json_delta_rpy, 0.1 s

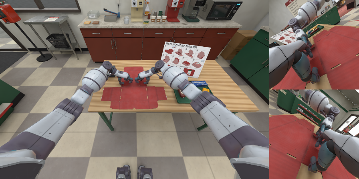R 766 -62 14, 0 23 -97, -1 97 23, 29, tips 24 24 133, 24 92 135, 8 54 93. L 761 77 15, 1 -24 -97, -1 97 -24, 29, tips 24 -24 133, 25 -92 135, 9 -55 93. Base. Head 0 52. Camera 138 0 714, 62 0 -79, 0 -100 0

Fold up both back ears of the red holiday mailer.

{"right": {"position": {"x": -8.6, "y": -4.4, "z": 10.6}, "rotation": {"roll": -0.2, "pitch": 0.0, "yaw": 0.1}, "grip": 0.25}, "left": {"position": {"x": -8.7, "y": 5.3, "z": 10.6}}}
